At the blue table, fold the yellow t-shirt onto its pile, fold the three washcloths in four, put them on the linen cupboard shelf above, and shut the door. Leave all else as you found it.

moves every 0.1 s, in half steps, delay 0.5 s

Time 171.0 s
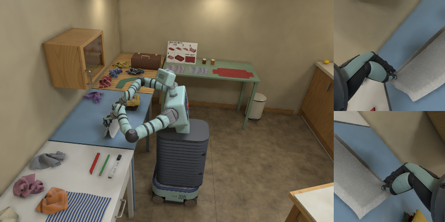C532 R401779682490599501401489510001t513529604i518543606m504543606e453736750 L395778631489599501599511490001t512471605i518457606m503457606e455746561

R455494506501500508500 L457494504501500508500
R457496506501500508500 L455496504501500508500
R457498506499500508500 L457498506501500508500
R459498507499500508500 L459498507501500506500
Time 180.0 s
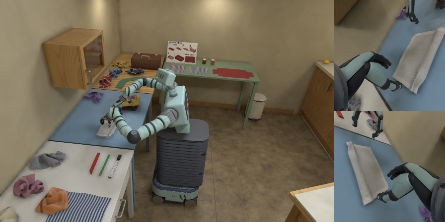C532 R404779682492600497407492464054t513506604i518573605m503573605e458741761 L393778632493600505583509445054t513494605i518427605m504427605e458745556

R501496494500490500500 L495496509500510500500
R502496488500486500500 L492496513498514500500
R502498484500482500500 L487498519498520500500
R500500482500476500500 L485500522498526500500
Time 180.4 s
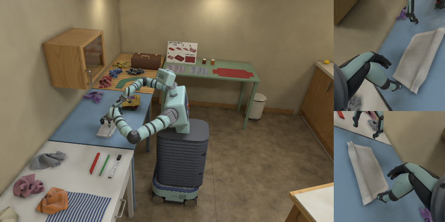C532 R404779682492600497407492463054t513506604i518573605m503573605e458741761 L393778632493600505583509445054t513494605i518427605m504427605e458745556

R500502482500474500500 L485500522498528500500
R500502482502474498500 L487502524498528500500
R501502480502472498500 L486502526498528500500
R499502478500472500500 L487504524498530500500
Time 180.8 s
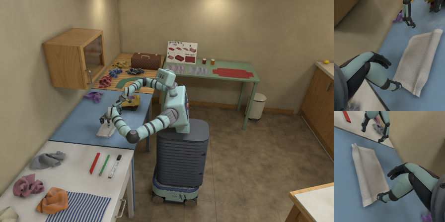C532 R404779680493600496411492456054t513506604i518573605m503573605e458742761 L391778634494600505577508437054t513494605i518427605m504427605e457746558

R499504478500474500500 L489504525498530500500
R501506480500474500500 L490504527498528500500
R501508480500474500500 L491508525498528498500
R501508478500474498500 L491510525498528500500
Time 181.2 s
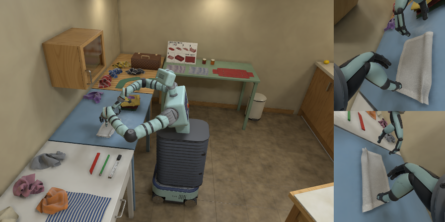C532 R404780675495600496421494439054t513506604i518573605m503573605e457743759 L387779639496600505562506422054t513494605i518427605m504427605e452748564

R499510480500474498500 L493508525498528500500
R499510480502472500500 L495510526498528500500
R501512478502472500500 L495512526498530500500
R501512480500474500500 L495512526498530500500
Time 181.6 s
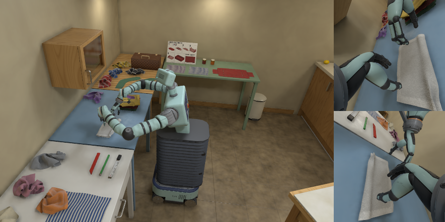C532 R403782670496600496436494424054t513506604i518573605m503573605e455746755 L384781645498600504543505410054t513494605i518427605m504427605e448751572

R499514480500474500500 L497514524498528500500
R499520478500474500500 L497516524498528500500
R499532480500474500500 L499530524498528500500
R498542482500476500500 L501544524500526500500
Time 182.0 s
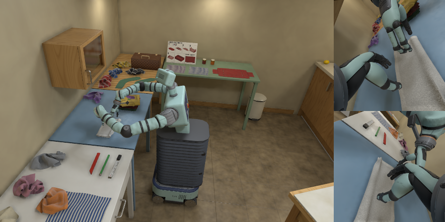C532 R402784665498600496453496412054t513506604i518573605m503573605e454749750 L382784650499600503522503402054t513494605i518427605m504427605e443753581

R500544484500480500500 L501546520500522502500
R502538486500484502500 L502540514500516502500
R503526490500488502500 L505528511500512502500
R503514496500494500500 L505514507
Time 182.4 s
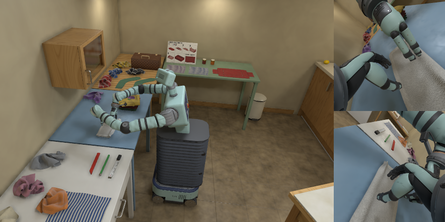C532 R402789660499600496472496404054t513506604i518573605m503573605e452753743 L380789655501600502499502400054t513494605i518427605m504427605e440753593

R502504498500498500500 L504504503498502500500
hold
L506496501500500500500
hold
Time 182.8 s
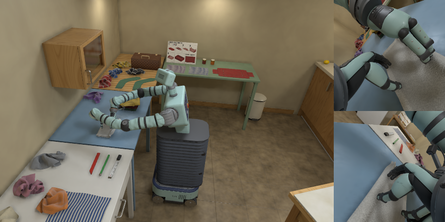C532 R401799657500600496486496401054t513506604i518573605m503573605e452759736 L380799659501600502484502401054t513494605i518427605m504427605e439756604

hold
hold
hold
hold
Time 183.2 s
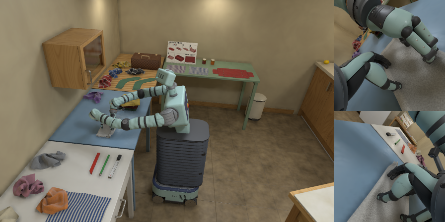C532 R401800656500600496488496401054t513506604i518573605m503573605e452760734 L380801660501600502482502402054t513494605i518427605m504427605e439756607

L506496499
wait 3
R504498501
R504500501 L504498501
R502502500 L504500501
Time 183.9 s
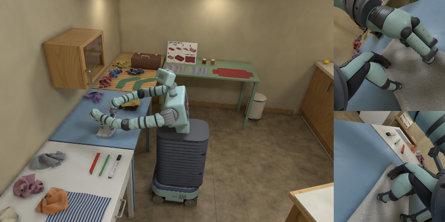C532 R401800656500600496488496401054t513506604i518573605m503573605e452760734 L380800660501600502482502402054t513494605i518427605m504427605e439757606

R502502500
R502502500
R504502501 L504500501
hold
R502502502
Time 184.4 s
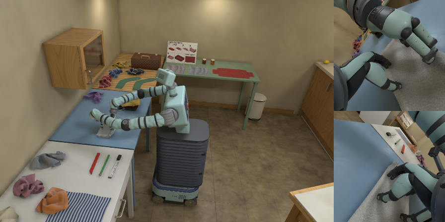C532 R401801656500600496488496401054t513506604i518573605m503573605e452760734 L380801660501600502482502402054t513494605i518427605m504427605e439757606

Rt500501501 L504498499
R502502500 L504500499i500500501
hold
Rt500501500 Li500501500m500501500
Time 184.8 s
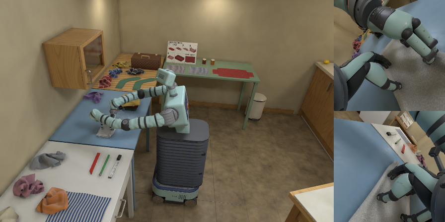C532 R401802656500600496488496401055t512505604i517573605m503572605e452761734 L380801660501600502482502402054t513494605i518427605m504427605e439757606

Rt500503500i500498500m500499500
Rt501508500i500494500m500497500
Rt501514499i500490500m500495500
Lt501499500
Rt501518497i500489498m500492499 Lt501496500i500505500m500505500
R502504500t502529491i500480495m500486497
Rt503533486i500476492m500483496 Lt500495500i500505500m500505500
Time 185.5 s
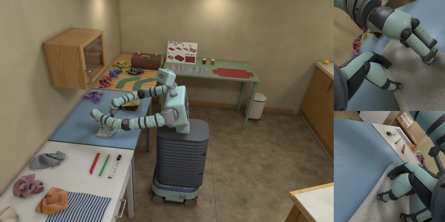C532 R401802656500600496488496401053t513506605i517572605m503572605e452761734 L380801660501600502482502402054t512494605i518427605m504427605e439757606

Rt503526488i500480493m500485497 Lt500495500i500505500m500505500
R504500501t503519491i499483494m501489498 Li500505500m500505500
R504502501t503520491i498482494m501490498 Lt500496500i500505500m500505500
Rt503521489i498480492m501489496 L504500501t500496500i500505500m500505500
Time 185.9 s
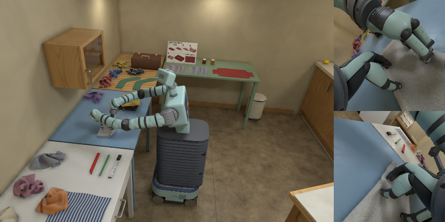C532 R401802656500600496488496401028t513522603i517560605m503565605e452761734 L380801660501600502482502402051t513493605i518430605m504430605e439757606

R504504501t504523488i500479491m500488496 Lt500496500i500505500m500505500
Ri498478490m500487495 Lt500495500i500505500m500505500
Rt503524487i494480491 Lt500495500i500505500m500505500
Rt504525487i496478490m500487495 Lt500495500i500505500m500505500
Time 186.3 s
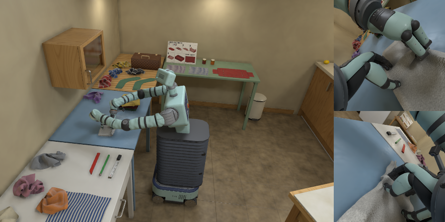C532 R401802656500600496488496401005t513535600i518552603m504554604e453761734 L380801660501600502482502402041t513489605i518436605m504435605e439757606

Lt500495500i500505500m500505500
Rt505525486m501487495 Lt500495500i500505500m500505500
Rt505526485i498477489m501486494 Lt500494500i500505500m500505500
R502504502 Lt500494500i500506500m500505500
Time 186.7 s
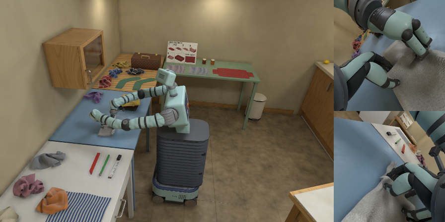C532 R401802656500600496488496401004t513535601i519551604m504552604e453761734 L380801660501600502482502402031t513485605i518442605m504441605e439757606

Lt500493500i500506500m500505500
Ri498476489 L502502500t500493500i500506500m500505500
R502506502 Lt500492499i500507499m500506499
Rt505527485 Lt500496499i500508499m500506500
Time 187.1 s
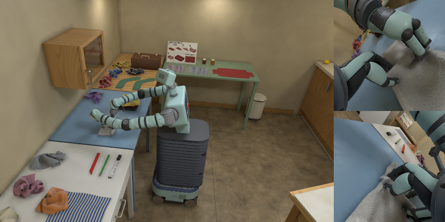C532 R401802656500600496488496401004t513535601i519551605m503552605e453761734 L380801660501600502482502402021t513481605i518447606m504447605e439757607

Ri499476488m502486494 L502500498i500508498m500506499
Li500502499m500506499
R500504502 L502502498m500506499
Lt500493499i499504499m500503499
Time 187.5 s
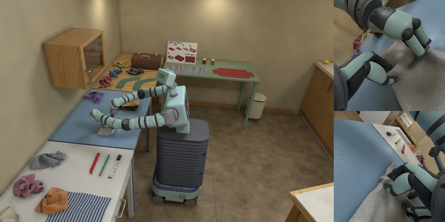C532 R401802656500600496488496401004t512535601i518551605m502551605e453761734 L380801660501600502482502402013t513478606i518452606m504452606e439757607

Rt505528484 Lt501478493i498514495m500506496
R502506502 Lt504465485i497523489m501511493
Rm501485493 Lt505459478i498527484m501514491
Ri499475488 Lm502513492
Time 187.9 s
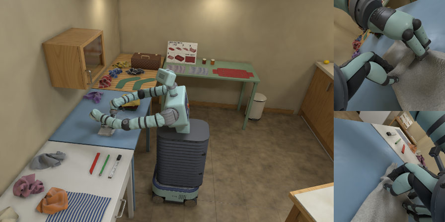C532 R401802656500600496488496401004t512534601i517551605m503551605e453761734 L380801660501600502482502402010t513478605i518455606m504457606e439757607

Lm503512493
Lt505461479i497527484m502513493
hold
Lt505461479m502514492
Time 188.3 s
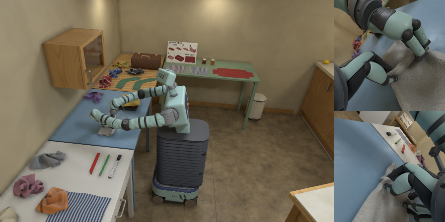C532 R401802656500600496488496401004t512534601i517551605m503551605e453761733 L381801660501600502482502402004t512475605i517457606m502459605e439757607

hold
Lt505460479
hold
R502504502
Rt506529484 Li496528483
R502506502 Lt505460478
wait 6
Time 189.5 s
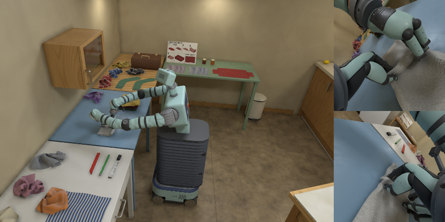C532 R401802656500600496488496401004t511534602i517551605m501551605e453761734 L380801660501600502482502402003t513474605i518457606m503459605e439757607

hold
R500504502502500500500
R500500502 L504496499
R502494502t506529483 L504490499500498500500
R502486502502500500500i499474487 L502482500
R502476500504498501500 L504472501502498500500m502515491
R504466501 L506464501504496501500
R506458501504500501500 L506460499504496501500
R504452501m504485493 L506454501504498501500
R504450503504500499500 L506448503504500499500
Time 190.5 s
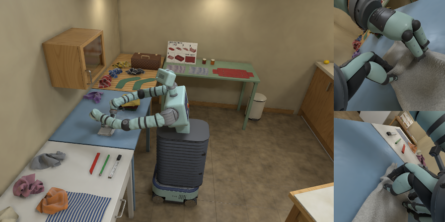C532 R401801656500600496488496401004t511534602i517551605m500551605e452761734 L380801660501600502482502402003t513474605i518457606m503459606e439757606

R505446505504500499500 L506446503504500499500
R507446507504500499500 L507446507506500499500
R509450507 L507450507506500499500
R509458509504500501500 L509458509506500499500
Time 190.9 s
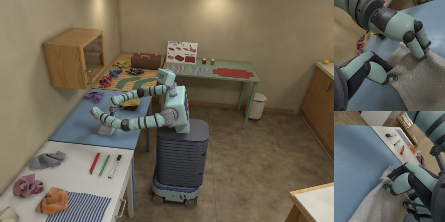C532 R401795656499600499489499401004t512534602i518550606m500550605e451756734 L380794660500600504485504401003t513474605i518457606m503459606e439755603

R509466511504500501500 L511466511
R510472517504500499500 L512472518504500501500
R512474528504500499500 L513474526504500499500
R515476536504500499500 L515476536504500499500
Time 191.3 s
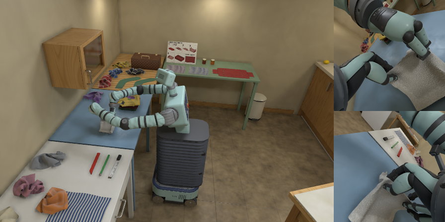C532 R402784657500600502489502401004t513534602i518550605m506551606e450749734 L381783661501600507485507401003t513474605i518457606m503459606e438751602

R518478545504500499500 L518478545504500501500
R520482549504500499500 L520482549506500501500
R519484551 L519484551
R519486551504500499500 L519486551504500499500
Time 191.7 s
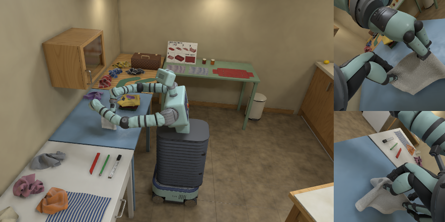C532 R403776660500600505488505401004t513533602i518550605m506551606e450744736 L382775663501599511485511402003t513474605i518457606m503459606e438749601

R519490551 L520490549504500499500
R518494549504498499500t505531482 L518494547506500499500
R516496545506498499500 L516496545
R515498542506500499500 L517496543504500501500
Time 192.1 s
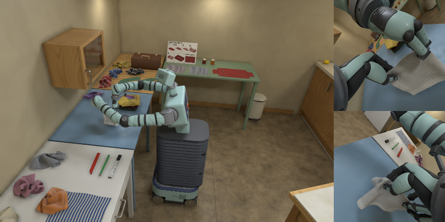C532 R406772669501600508488508401004t513533602i518550605m506551606e451742744 L386771673502599514485514402003t513474605i518457606m503459606e438748605

R515498542506500499500 L517498543506500501500e501500524
R517498543506500499500 L517498543506500499500
R515498542504500499500 L517498543506498499500
R514498544504500499500 L515498542506498501500
